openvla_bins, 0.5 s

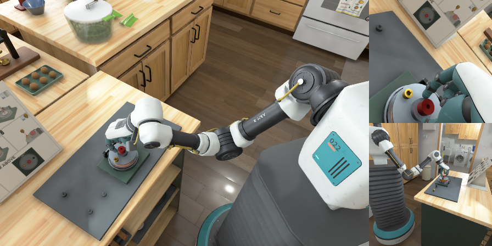R -213 86 822, -5 63 77, -98 -19 9, 14, tips 8 26 125, 23 66 126, 7 45 70, -10 42 62, -22 40 56. Camera 798, 6 -63 -77

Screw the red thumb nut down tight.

128 128 128 128 128 128 0 136 141 127 123 115 125 128 128 128 128 128 128 128 128 128
